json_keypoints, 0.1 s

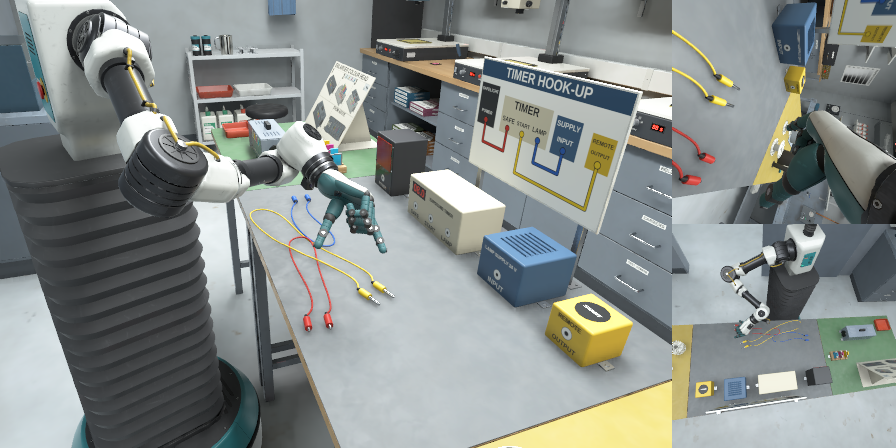R 259 -563 148, -50 -61 -62, 81 -58 -9, 72, tips 15 -12 123, 15 105 124, 6 44 75, -10 40 67, -21 39 60. Base. Camera -202 -1123 567, 54 71 -46, 80 -60 1
{"arm": {"points": [319.0, -490.6, 222.4, 221.7, -536.6, 152.2, 295.9, -589.9, 144.3], "thumb": [15.1, -12.3, 123.0], "index": [15.2, 105.3, 123.8], "middle": [6.0, 43.5, 74.7], "ring": [-10.3, 39.8, 66.6], "little": [-21.4, 39.3, 59.6]}, "base": [0.0, 0.0, 0.000]}

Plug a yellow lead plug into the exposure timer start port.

{"arm": {"points": [314.4, -498.7, 220.1, 230.0, -525.0, 126.7, 294.3, -590.7, 132.7], "thumb": [14.9, -12.0, 123.1], "index": [15.9, 105.7, 124.2], "middle": [6.3, 44.3, 75.2], "ring": [-9.8, 39.7, 67.1], "little": [-21.5, 39.2, 60.2]}, "base": [-0.2, -0.1, 0.000]}
